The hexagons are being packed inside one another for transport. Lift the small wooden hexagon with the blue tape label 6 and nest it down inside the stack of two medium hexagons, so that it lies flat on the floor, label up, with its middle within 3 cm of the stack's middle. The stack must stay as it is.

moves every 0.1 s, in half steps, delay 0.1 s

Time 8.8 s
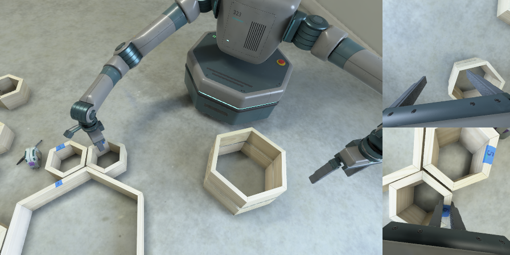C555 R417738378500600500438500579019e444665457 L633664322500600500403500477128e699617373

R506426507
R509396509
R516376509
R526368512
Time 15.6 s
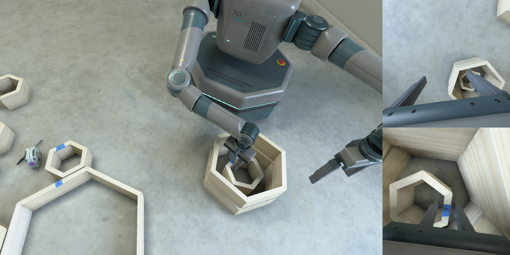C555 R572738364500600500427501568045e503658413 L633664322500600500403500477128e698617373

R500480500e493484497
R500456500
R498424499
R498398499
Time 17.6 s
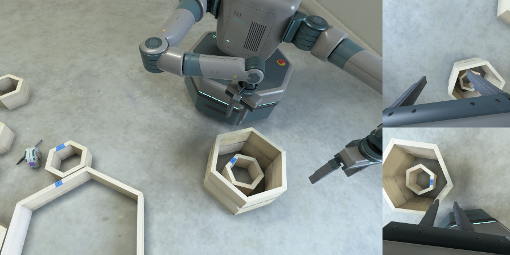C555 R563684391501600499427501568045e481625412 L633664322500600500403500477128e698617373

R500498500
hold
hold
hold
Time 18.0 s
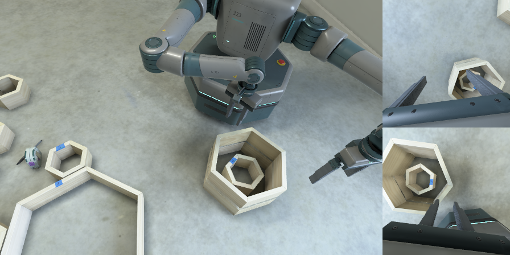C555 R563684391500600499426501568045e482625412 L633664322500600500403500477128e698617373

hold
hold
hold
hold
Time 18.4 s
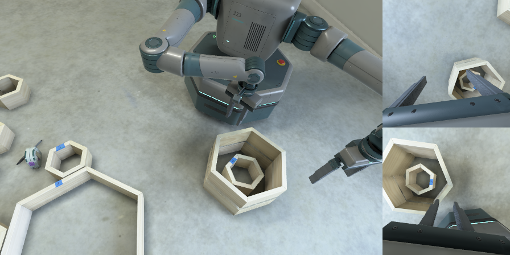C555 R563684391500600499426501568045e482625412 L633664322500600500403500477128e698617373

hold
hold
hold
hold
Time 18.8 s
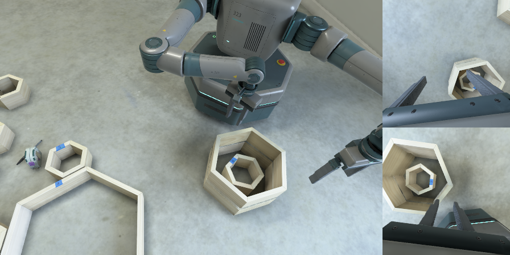C555 R563684391500600499426501568045e482625412 L633664322500600500403500477128e698617373

done
